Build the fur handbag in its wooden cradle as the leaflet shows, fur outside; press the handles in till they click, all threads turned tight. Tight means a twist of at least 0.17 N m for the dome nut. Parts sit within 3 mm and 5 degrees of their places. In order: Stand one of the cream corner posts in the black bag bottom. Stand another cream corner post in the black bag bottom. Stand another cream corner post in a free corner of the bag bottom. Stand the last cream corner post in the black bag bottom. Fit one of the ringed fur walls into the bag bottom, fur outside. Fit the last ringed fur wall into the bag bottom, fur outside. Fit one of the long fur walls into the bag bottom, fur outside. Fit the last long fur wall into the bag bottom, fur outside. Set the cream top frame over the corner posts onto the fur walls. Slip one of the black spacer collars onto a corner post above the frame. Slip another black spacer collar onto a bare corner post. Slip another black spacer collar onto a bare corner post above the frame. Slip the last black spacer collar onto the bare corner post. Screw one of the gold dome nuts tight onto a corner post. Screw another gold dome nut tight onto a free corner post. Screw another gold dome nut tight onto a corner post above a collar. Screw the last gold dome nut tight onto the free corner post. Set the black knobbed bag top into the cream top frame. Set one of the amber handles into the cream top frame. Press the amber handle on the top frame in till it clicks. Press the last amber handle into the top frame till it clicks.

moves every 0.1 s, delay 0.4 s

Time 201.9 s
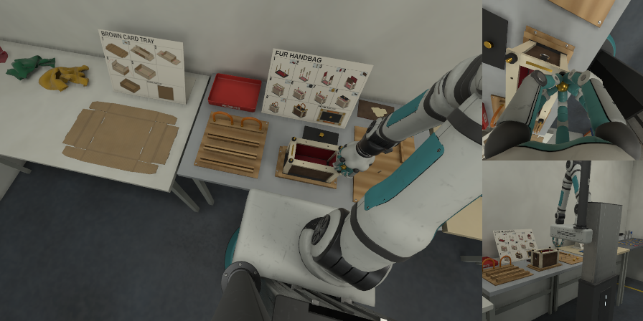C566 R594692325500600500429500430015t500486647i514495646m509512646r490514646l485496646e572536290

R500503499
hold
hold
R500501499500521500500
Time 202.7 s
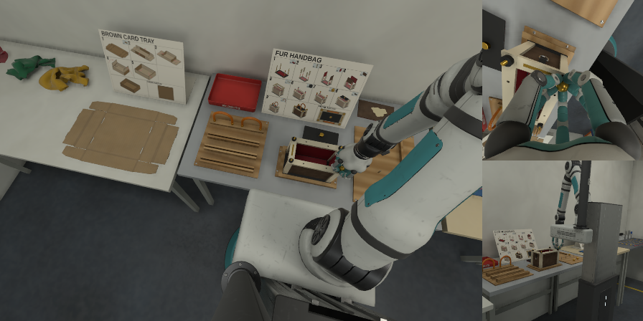C566 R594695326500600500426500433015t500486646i514495646m509512646r490514646l485496646e574538294

R500501499500550500500
R500501499500549500500
R499501499500549500500
R499501499500550500500
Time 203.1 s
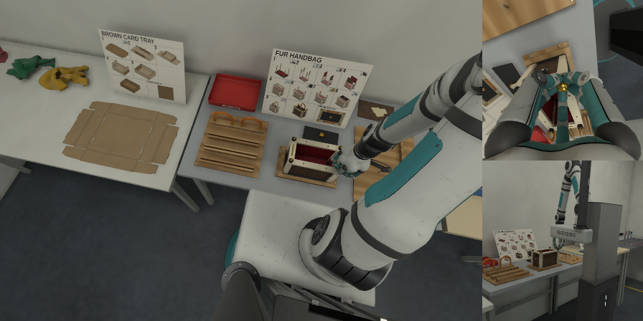C566 R594695326500600501400500500015t500486647i514495647m509512646r490514646l485496646e574538294

R500501500500552500500
R500501500500552500500
R500501500500552500500
R500501500500552500500
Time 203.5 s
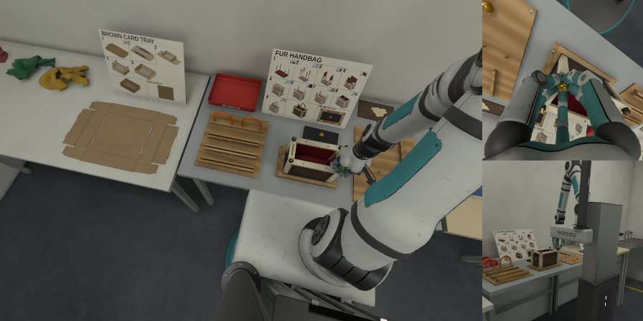C566 R594695326501600500426500568015t500486647i514495647m509512646r490514646l485496646e574538294

R500501500501552500500
R500501500501552500500
R501501500500552500500
R501501501500552500500
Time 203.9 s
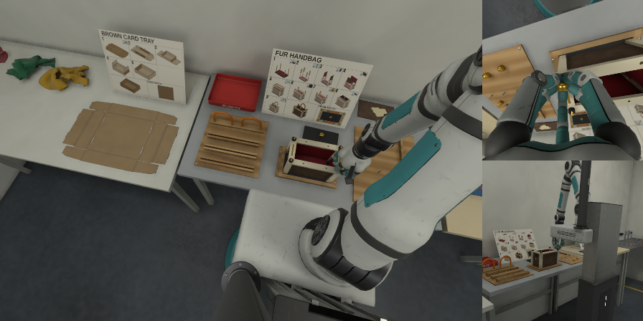C566 R594695326501600499495501600015t500486647i514495647m509512646r490513646l485496646e574538294

R501501501501552500500
R501501500501552500500
R501501500500552500500t499519488i477513483m484479482
R501501500500552500500
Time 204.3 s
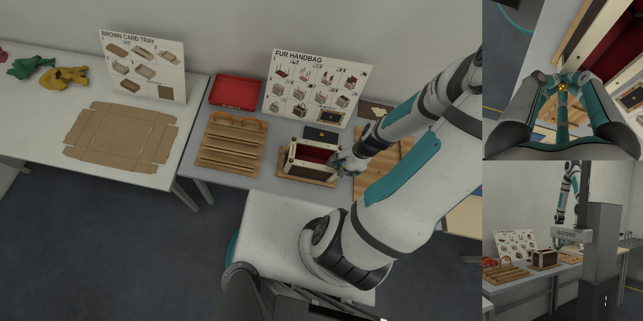C566 R594695326501600499566500575015t500486647i514495647m509512646r490513646l485496646e574538294

R502501500500552500500
R502501500501552500500
R502501499501552500500
R502501499500552500500
